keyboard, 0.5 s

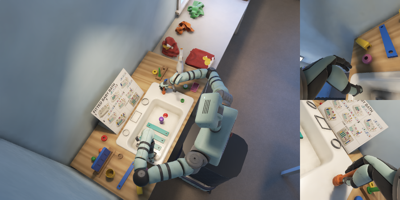R 0 1442 854, -1 100 2, -97 -2 24, 9, tips 13 29 104, 18 50 105, 3 50 105. L -105 1422 318, 1 100 0, -17 0 98, 53, tips 13 -6 104, 18 -72 105, 4 -73 105. Base. Camera 1597, -7 88 47, 100 8 0

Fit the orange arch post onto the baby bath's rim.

R> f1 x9 L> f3 w3 q2 x5 thumb 0 -5 0 index 0 5 0 middle 0 4 0
